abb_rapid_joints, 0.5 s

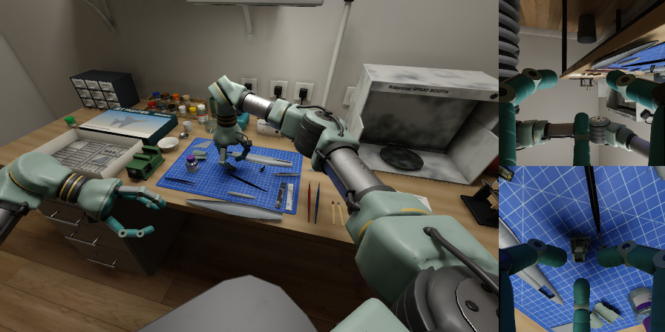R joints 85 31 -77 60 -140 120 94, 629 -274 39, -1 0 -100, 27 96 0, 34, tips 0 -25 132, 21 13 132, -22 12 132. L joints 63 21 -50 77 -103 109 19, 490 -8 85, -40 -75 -53, 89 -17 -42, 58, tips 0 37 146, 32 -19 147, -32 -19 147. Torso joints 199. Camera 101 -43 495, 67 -39 -64, -50 -87 0
T_ROB_R: MoveAbsJ [84.8,30.9,-76.9,60.4,-139.7,119.5,93.8], vmax, fine, tool0;
T_ROB_R: g_MoveTo 33.7;
T_ROB_R: Set_thumb [0.0,-25.0,132.4];
T_ROB_R: Set_index [21.2,12.9,132.4];
T_ROB_R: Set_middle [-21.6,12.2,132.4];
T_ROB_L: MoveAbsJ [63.4,21.1,-50.4,77.2,-102.6,109.1,18.6], vmax, fine, tool0;
T_ROB_L: g_MoveTo 58.2;
T_ROB_L: Set_thumb [0.0,37.0,146.1];
T_ROB_L: Set_index [32.1,-18.6,146.6];
T_ROB_L: Set_middle [-32.1,-18.6,146.6];
Set_torso [198.7];

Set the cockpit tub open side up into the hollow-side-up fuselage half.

T_ROB_R: MoveAbsJ [84.0,30.1,-76.7,58.5,-139.9,118.1,93.8], vmax, fine, tool0;
T_ROB_R: g_MoveTo 33.8;
T_ROB_R: Set_thumb [0.0,-24.8,132.3];
T_ROB_R: Set_index [21.2,13.0,132.5];
T_ROB_R: Set_middle [-21.6,12.1,132.5];
T_ROB_L: g_MoveTo 58.6;
T_ROB_L: Set_thumb [0.0,37.2,146.2];
T_ROB_L: Set_index [32.4,-18.8,146.7];
T_ROB_L: Set_middle [-32.4,-18.8,146.7];
